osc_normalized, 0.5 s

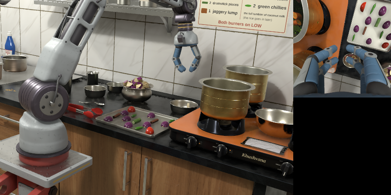R 844 -241 241, 0 -16 -99, -20 97 -15, 21, tips 18 -19 146, 18 18 146, -18 18 146, -18 -19 146. Camera -476 -845 509, 83 49 -27, 53 -85 6

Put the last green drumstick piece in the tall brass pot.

[-0.418, 0.468, -0.405, 0.104, 0.236, -0.224, 0.63, 0.000, 0.000, 0.000, 0.000, 0.000, 0.000, 0.000, 0.000, 0.000, 0.000, 0.000, 0.000]
